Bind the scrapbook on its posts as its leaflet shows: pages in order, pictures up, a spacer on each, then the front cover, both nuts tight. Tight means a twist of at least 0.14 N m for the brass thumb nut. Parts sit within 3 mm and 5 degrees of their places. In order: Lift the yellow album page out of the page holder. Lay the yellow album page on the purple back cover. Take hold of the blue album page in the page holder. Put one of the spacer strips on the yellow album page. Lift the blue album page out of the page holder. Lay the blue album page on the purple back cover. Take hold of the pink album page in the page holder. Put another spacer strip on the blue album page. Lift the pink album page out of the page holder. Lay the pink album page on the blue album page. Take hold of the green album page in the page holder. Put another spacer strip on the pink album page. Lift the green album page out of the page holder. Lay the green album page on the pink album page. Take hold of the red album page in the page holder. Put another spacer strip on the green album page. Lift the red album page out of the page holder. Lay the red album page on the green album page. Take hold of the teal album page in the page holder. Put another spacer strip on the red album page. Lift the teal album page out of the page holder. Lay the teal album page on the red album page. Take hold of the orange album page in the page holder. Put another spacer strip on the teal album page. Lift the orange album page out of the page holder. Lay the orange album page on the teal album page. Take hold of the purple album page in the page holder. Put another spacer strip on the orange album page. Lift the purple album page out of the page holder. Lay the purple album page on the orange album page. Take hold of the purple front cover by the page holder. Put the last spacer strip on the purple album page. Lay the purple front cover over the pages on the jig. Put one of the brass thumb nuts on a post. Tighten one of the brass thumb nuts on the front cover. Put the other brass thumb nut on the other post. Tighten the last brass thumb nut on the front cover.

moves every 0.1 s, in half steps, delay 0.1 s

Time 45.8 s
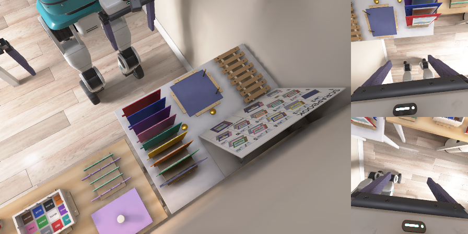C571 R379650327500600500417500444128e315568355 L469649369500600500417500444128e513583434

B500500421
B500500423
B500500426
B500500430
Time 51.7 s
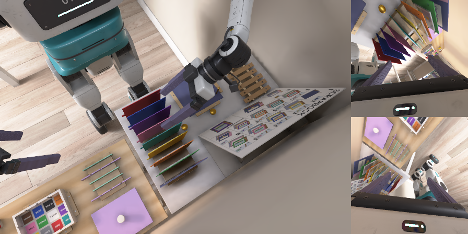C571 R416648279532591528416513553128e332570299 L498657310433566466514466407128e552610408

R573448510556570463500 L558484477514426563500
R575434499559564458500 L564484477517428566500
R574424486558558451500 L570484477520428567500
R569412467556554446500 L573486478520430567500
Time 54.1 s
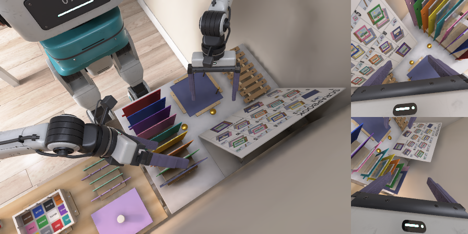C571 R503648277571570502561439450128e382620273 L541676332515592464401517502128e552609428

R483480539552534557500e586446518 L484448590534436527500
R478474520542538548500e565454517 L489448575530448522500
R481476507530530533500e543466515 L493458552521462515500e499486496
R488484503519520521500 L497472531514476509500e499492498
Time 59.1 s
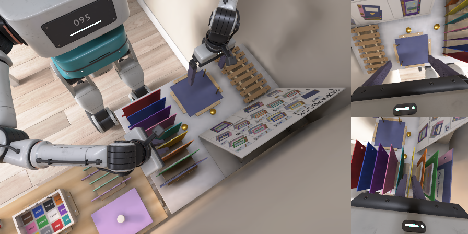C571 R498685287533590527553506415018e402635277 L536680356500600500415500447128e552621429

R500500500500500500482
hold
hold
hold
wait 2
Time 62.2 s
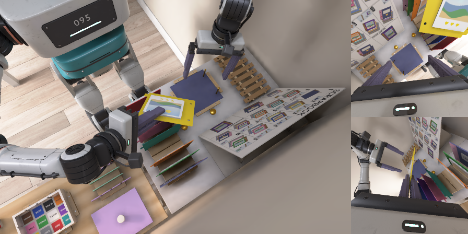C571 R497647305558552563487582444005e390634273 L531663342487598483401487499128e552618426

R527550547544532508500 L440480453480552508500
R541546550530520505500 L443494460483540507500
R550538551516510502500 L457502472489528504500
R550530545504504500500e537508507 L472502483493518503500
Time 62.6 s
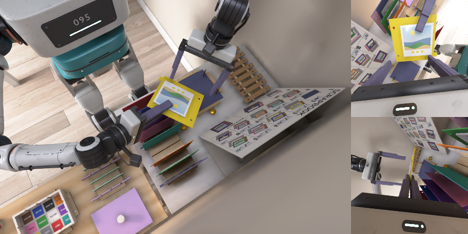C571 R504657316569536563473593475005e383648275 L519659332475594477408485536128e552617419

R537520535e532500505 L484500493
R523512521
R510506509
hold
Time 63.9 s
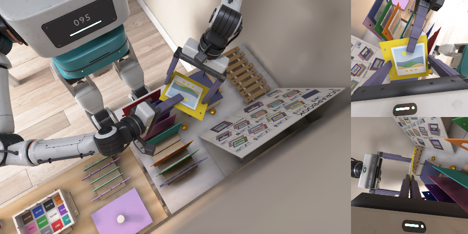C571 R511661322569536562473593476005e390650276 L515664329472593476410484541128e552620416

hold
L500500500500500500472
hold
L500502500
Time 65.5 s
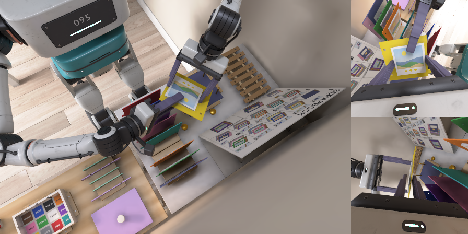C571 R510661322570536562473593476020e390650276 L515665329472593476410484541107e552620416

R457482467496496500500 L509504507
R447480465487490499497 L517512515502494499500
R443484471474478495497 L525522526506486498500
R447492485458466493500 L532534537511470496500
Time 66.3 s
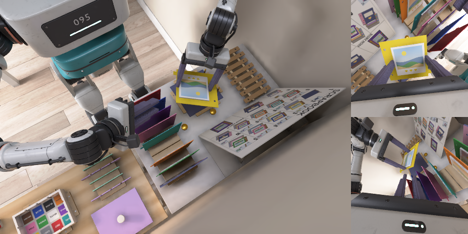C571 R490658315550562561501570428020e384639273 L525678342488598483401487497107e552622425

R462514508431446489500 L526566550529432491500
R466516507434448490500 L517562538521448494500e501508491
R470522505442454489500 L512554525513466495500e500508496
R477526502456466492500 L506542515507482497500e500506494
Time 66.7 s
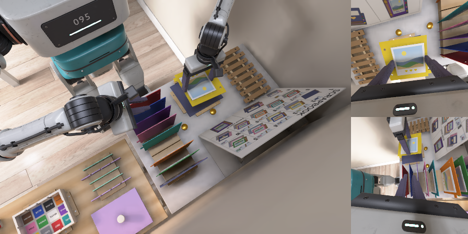C571 R483661317536584540538525411017e389630273 L530692351499600498412498452107e552625425

R483532500470478495500 L501528504504492499500
R492528501484486498500 L502514499
R496524501494494500500 L500506500
R501516502
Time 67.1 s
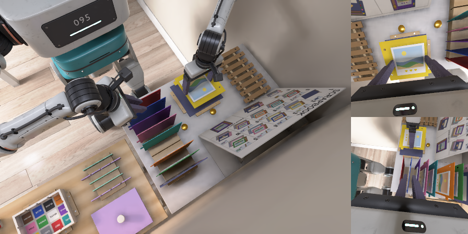C571 R479668317534590528553506415017e389628273 L531697353500600500415500447107e552626424

R501508502
hold
hold
hold
R500508500 L500502500
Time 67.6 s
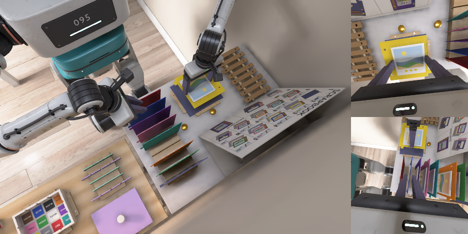C571 R479669317534590528553506415017e389629273 L531697352500600500415500447107e552626424

R500520500 L501506502
R499536503e488512498 L501512502
R499550503 L500520500
R499554503 L499534498
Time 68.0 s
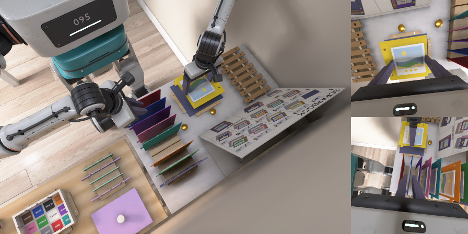C571 R479675318534590528553506415017e388631273 L531699353500600500415500447107e552626424

R499550503 L500546500
R498536501 L500548500
R498522501 L500546500
L500532500
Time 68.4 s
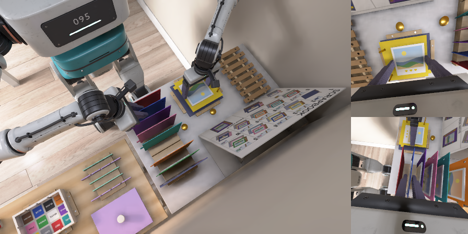C571 R479684318534590528553506415017e387636273 L531709353500600501415500447107e552629423

L500516500
R500500500 L500506500
hold
hold
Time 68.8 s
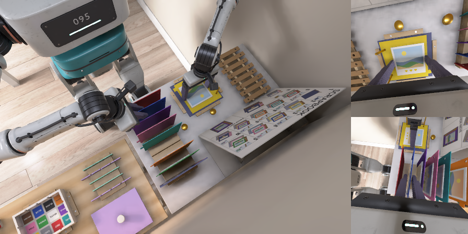C571 R479685318534590528553506415017e387637273 L531712353500600500415500447107e552631423

R500500500500500500483 L500500500500500500510
L500500500500500500509
hold
hold
hold
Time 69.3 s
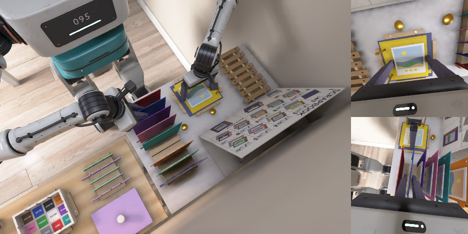C571 R479685318534590528553506415007e387637273 L531712353500600500415500447116e552631423

hold
hold
hold
R499500503497502497500 L500488500
R498500505491502495500 L500474500
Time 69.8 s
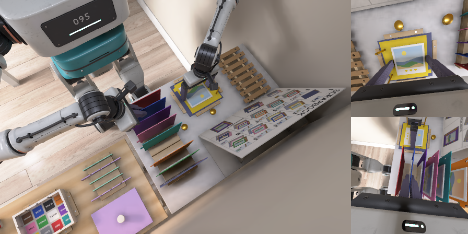C571 R479685318534590528553507415005e387637273 L531712353500600500415500447116e552631423

R498500505491500495500 L501454504500498500500
R497498503494500496500 L506440509498492501490
R499492503 L515440522497480503500
R500480500 L527448537495466504474
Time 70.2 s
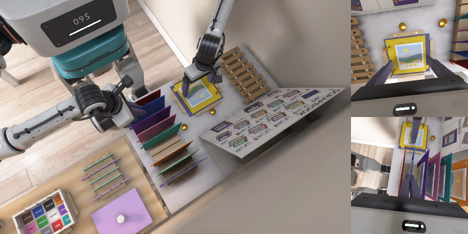C571 R478685319537590523553501415005e386636273 L532701354499600499418499443116e552628426

R502462499 L542466557492448507500
R500446500 L552486572490432508465
R500434500 L559496580488424509500
R501426502 L563500583488422507483
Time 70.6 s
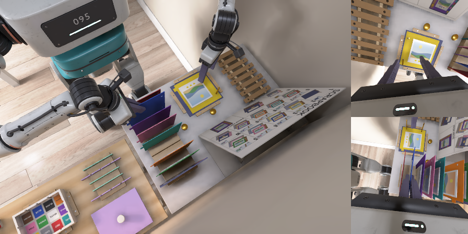C571 R478676319537590523552500415005e387632273 L541695367496600491449491415073e548627445

R501422502500500500500e509454501 L566500586487420505500e436508609
R500422500 L568500585486420501483e429510599
R500422500 L567500583487422499500
R500424500 L564504580486426497490
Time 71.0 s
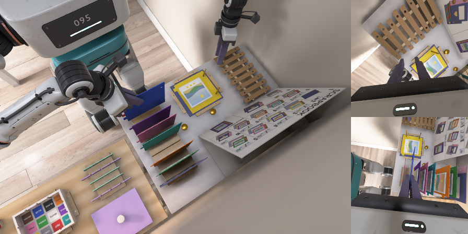C571 R478659319537590523552500415005e389623273 L556695386502598479507479402038e534628469

R500432500 L555514569490438495500
R500440500e505482502 L543524554492452497500e459514533
R500458500e506476504 L528534534495468498500
R500476500e501476504 L516538518497484499500
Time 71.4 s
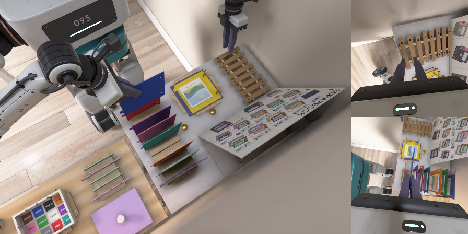C571 R478644319537590523552500415005e391616274 L567699399514596475547471416028e521629481

R502488499 L505532507500494500500
L502520499500498500497
L500510500502500499497
L498504501500502500497
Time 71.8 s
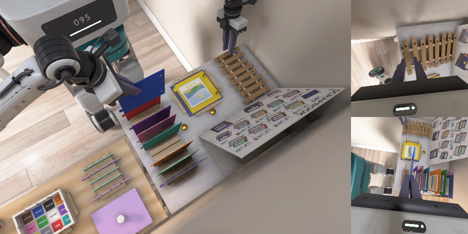C571 R478642319537590523552500415005e392613275 L568705401515596475551471419028e520629482

L498500501
L500498500500500500500
hold
hold
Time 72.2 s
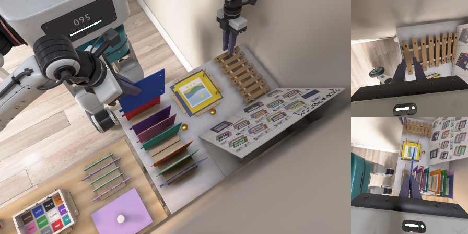C571 R478642319537590523552500415005e392613275 L568705401515596475550471419025e520629482

hold
L500508500
L500518500
L500524500e500506500
L500524500
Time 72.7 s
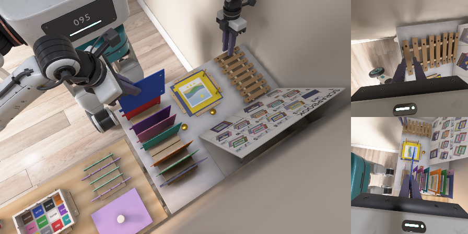C571 R478642319537590523552500415005e392613275 L568707401515596475550471419025e521629481

L500518500501498497500
L501512502
L501506502500500500500
L499502503501500502500
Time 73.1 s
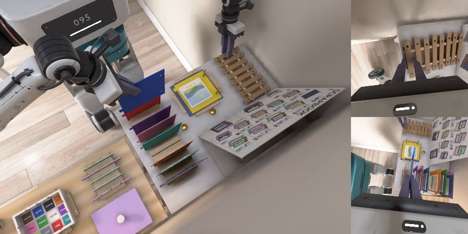C571 R478642319537590523552500415005e392613275 L568711401516596476551471419025e521629481

L499500503514500509500
L499498503528500517500
L500496500531500520500
L499496498531500518500
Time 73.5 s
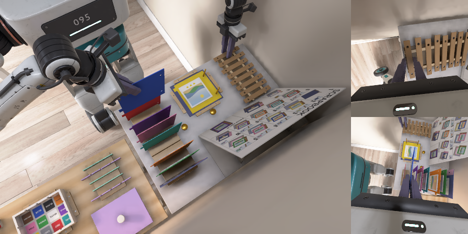C571 R478642319537590523552500415005e392613275 L568711401510598486552483416025e527629476

L499496498520500512500
L500500500
hold
L500500500500500500500
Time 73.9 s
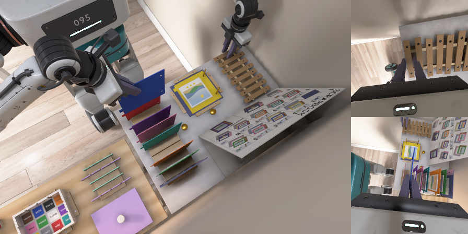C571 R478642319537590523552500415005e392613275 L568710401500600500553500415025e535628467

L500500500
L500500500500500500484
hold
hold
hold
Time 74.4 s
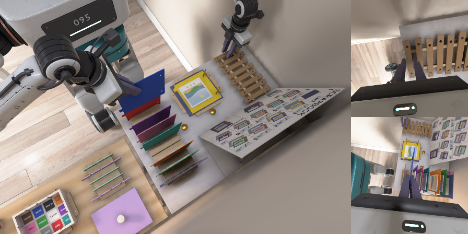C571 R478642319537590523552500415005e392613275 L568710401500600500553500415025e535628467

hold
hold
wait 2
R504498499507506502500 L500490500
R507498497518512502500 L499478498500502500500
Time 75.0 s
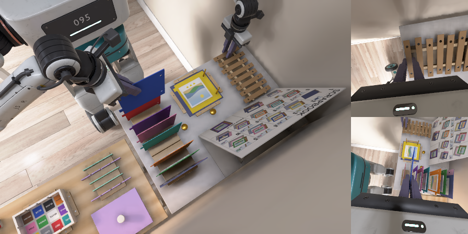C571 R478642319537590523552501415005e392613275 L568710401500600500553500415019e535628467

R513500495532522505500 L495464493500508500500
R520500490544532508500 L490454487500518500500
R526498490556542510500 L484454470500534500500
R532498488564548509500 L477460453501552502500
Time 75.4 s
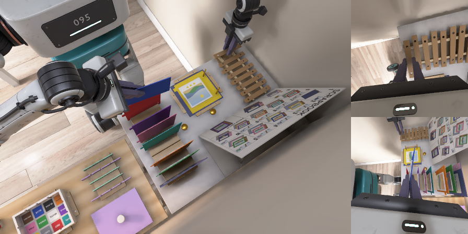C571 R482642318539583539534527410005e391618274 L566702399501600500544499410019e535628468

R532508483566550510500 L468472442503568501500
R534518482566550510500e465558494 L463482433500578500500
R536528482566550510500 L461486429500582500500
R535536480566548510500 L463484429501582502500
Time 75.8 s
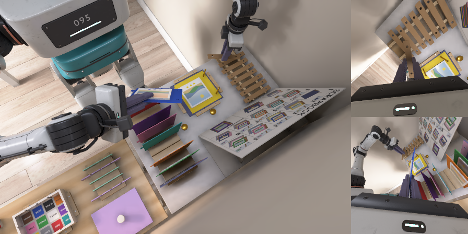C571 R489644315552561559498570429005e386630273 L559696386501600500493500400019e541628460

R531538479559544509500 L463484429501582502500e530490441
R525536482550538508500e475530503 L462488431498582501500e526486440
R519526488535528506500e477536507 L465494439498574501500
R512516491520518503500 L470502445498564501500
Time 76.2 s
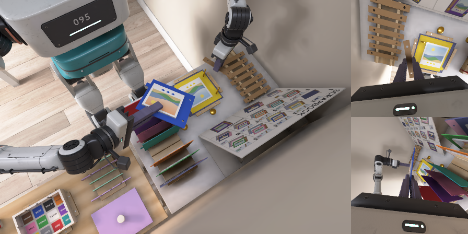C571 R495653310567540562475592468005e378642273 L551693370500600500436500423019e547626447

R505506496511508500500 L479512459500546500500
L488518475500530500500
L494520490498514501500
L499516496498504501500
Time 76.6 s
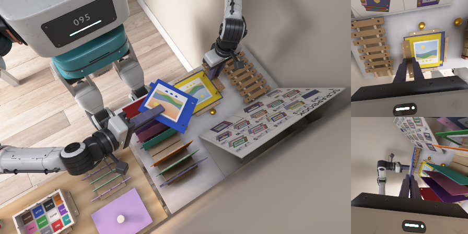C571 R497654310571535561474594476005e376647274 L547696363500600501415500447019e550626438

L500508500
hold
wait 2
L500502500
L500506500502500499500
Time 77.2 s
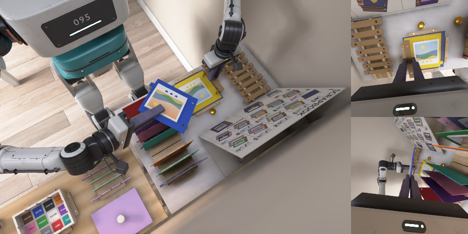C571 R496654310571536561474593476005e376647274 L547698363500600500415500447019e550627438

L500510500
L500516500
L500528500
L500540500
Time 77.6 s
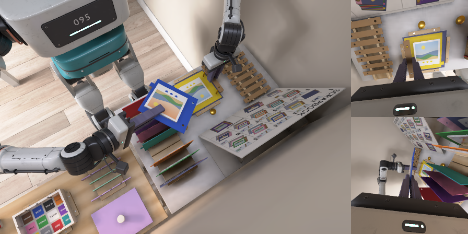C571 R496654310571536561474593476005e376647274 L547700363500600501415500447019e550627437

R500500500501500502500 L500546500
L500546500
R500500500500500500500 L500534500
L500518500499500498510
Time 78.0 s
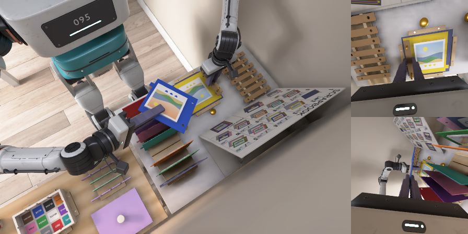C571 R496654310570536561473593476005e376647274 L547709363500600501415500447019e551630436

L500506500499500498507
L500502500500500500500
L500500500
hold
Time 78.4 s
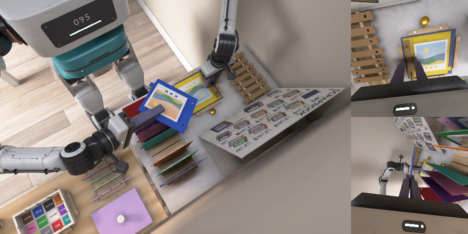C571 R496654310570536561473593476005e376647274 L547712362500600501415501447026e551630436

hold
L500488500500500500504
L500472500500500500515
L499448498500502500500
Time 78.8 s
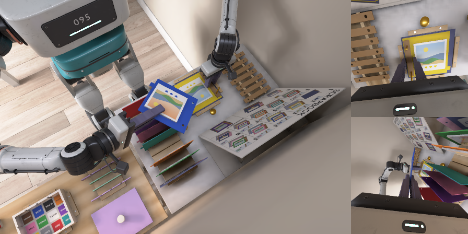C571 R497654310570536561473593476005e376647274 L547710363500600501415501447026e551630436

L495428493498506501536
Re500502500 L487410479494514502500e501474497
L479398468491526504540e502470488
L469394454487538505500
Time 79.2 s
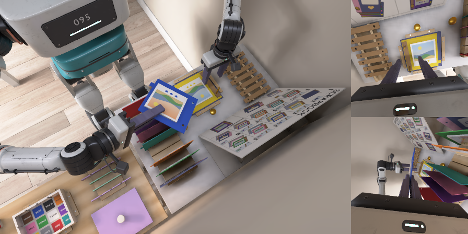C571 R496654310570536561473593476005e376647274 L545693359499600497411498454072e550627437

R503500501 L463394444484546508529
R509504507 L458396437482550509500
R517508515 L453402435480552508518
R530516527 L443422437480554508500
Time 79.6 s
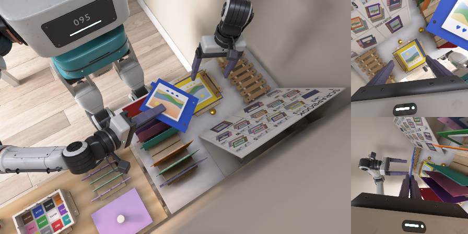C571 R498654311570536561473593476005e377647274 L537670347491599486401489489122e551621430

R543522537 L435444440480554508500e501482454
R548524541 L431468445481550507500e501486463
R547524542 L435486455483542507500
R536518531 L451498468487530505500
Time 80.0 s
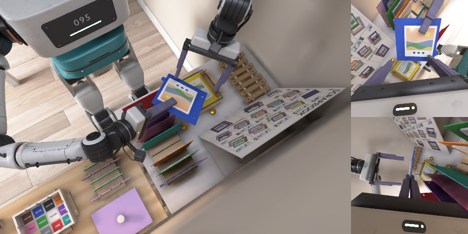C571 R507659319570536562473593476005e385649275 L522659335479595478406485529126e552617421

R523512519 L469502480491518506500
L484502491495510504500
R501500504
L500500500
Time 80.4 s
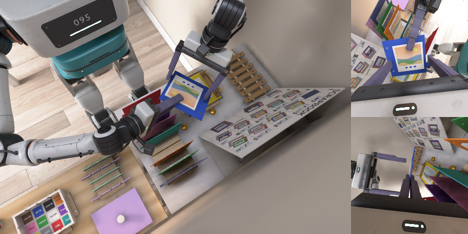C571 R511661322570536561473593476005e390650277 L516659331473593476411485542126e552618417

R500500500
hold
L499506496
L496514495500498500500
L493520494
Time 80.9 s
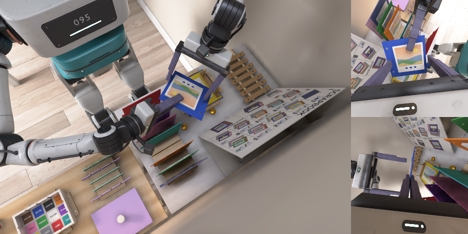C571 R511661322570536561473593476005e390650277 L516660330473593476410485542126e552618417

L493522492498500501496
L493518494498500501500
L497512497
hold
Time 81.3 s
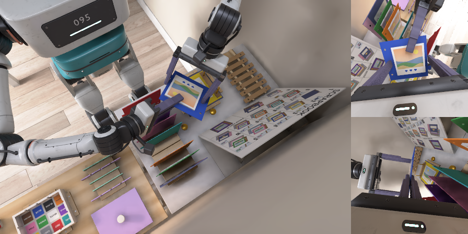C571 R511661322570536561473593476005e390650277 L515664329473593475410485541126e552620416

L499502498
hold
L500500500500500500472
hold
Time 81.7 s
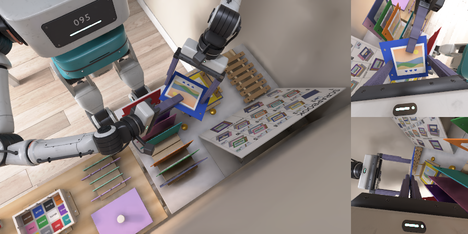C571 R511661322570536561473593476005e390650277 L515664329472593475410484541112e552620416

hold
L500502500
hold
hold
R500498500500500500515
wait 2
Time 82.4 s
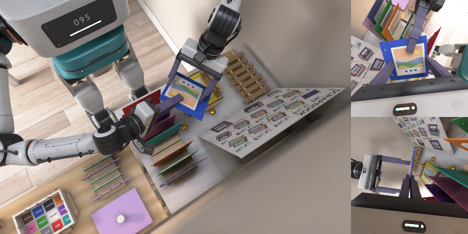C571 R511661322570536561473593476005e390650276 L515664329472593475410484541107e552620416

hold
hold
hold
R494500496
